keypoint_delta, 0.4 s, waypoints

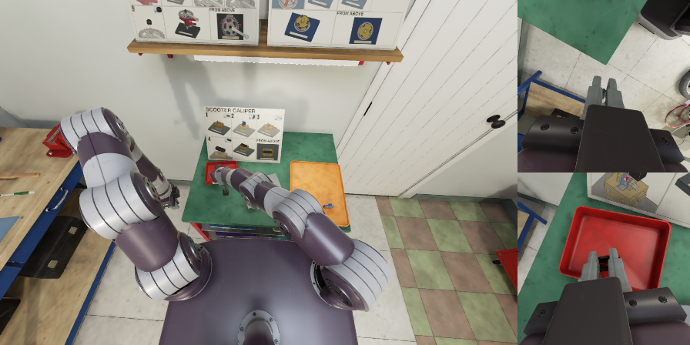R -207 858 550, -30 76 58, 89 0 45, 17. L -356 771 329, 0 100 0, 27 0 -96, 10. Base. Camera 920, 0 84 54, 100 0 0

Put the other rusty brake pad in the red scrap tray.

R501506499514500509483500494 L499500499501501505503501496 B500500500
